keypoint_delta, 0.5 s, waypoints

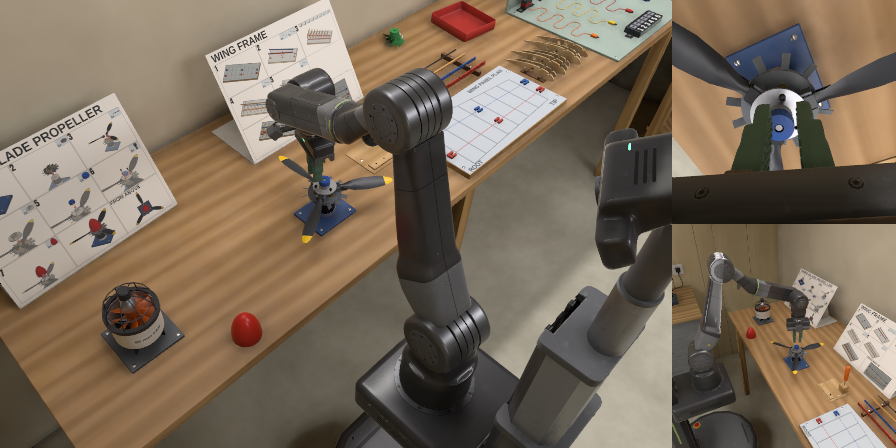R -46 928 988, 0 100 0, -43 0 90, 18. Base. Camera 1068, 0 75 67, 100 0 0

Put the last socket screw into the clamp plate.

R563509565517500514484501485
